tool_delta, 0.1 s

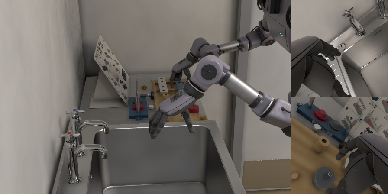R 148 842 2072, -1 100 0, -100 -1 0, 41, tips 15 8 124, 24 84 126, 5 43 74, -11 40 66, -27 38 59. L 62 630 1188, 0 100 0, 100 0 4, 96, tips 15 12 123, 26 -105 124, 5 -106 125, -16 -106 122, -40 -102 103. Base. Camera 923, -1 40 92, 100 3 0

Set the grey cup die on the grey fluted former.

R500500517500500500501t500500500i500500500m500500500r500500500l500501500 L500500500 B500500500
